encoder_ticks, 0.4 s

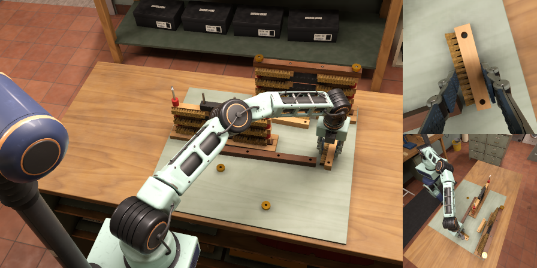R joints 19 80 -50 49 61 64 -56, 608 -410 864, 16 -1 -99, -8 -100 0, 39. Torso joints 429. Base. Camera -403 -382 2131, 60 26 -76, 27 -96 -11
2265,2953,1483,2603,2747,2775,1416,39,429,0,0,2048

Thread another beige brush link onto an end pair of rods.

2273,2906,1489,2602,2716,2818,1346,30,429,0,0,2048
